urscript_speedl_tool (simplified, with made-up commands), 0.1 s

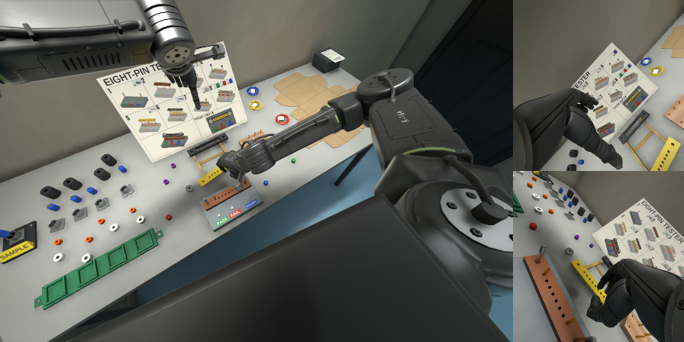R -92 544 312, -5 100 3, -83 -6 55, 6, tips 15 26 90, 15 54 93, 6 37 62, -8 33 55, -18 33 50. L -165 313 419, 0 100 0, 40 0 -91, 81, tips 13 10 103, 18 -89 104, 3 -90 105, -11 -90 102, -24 -88 86. Base. Camera 1434, 0 86 51, 100 0 0

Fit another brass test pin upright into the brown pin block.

right: speedl(in_tool([-0.228, 0.050, 0.005, 0.07, -0.01, 0.19]), a=5)
right: rq_move(237)
right: set_thumb([0.000, 0.000, 0.000])
right: set_index([0.000, 0.000, 0.000])
right: set_middle([0.000, 0.000, 0.000])
right: set_ring([0.000, 0.000, 0.000])
right: set_little([0.000, 0.000, 0.000])
left: speedl(in_tool([0.000, 0.000, 0.000, 0.00, 0.00, 0.00]), a=5)
left: rq_move(0)
left: set_thumb([0.000, 0.000, 0.000])
left: set_index([0.000, 0.000, 0.000])
left: set_middle([0.000, 0.000, 0.000])
left: set_ring([0.000, 0.000, 0.000])
left: set_little([0.000, 0.000, 0.000])
set_base([0.000, 0.000, 0.00])
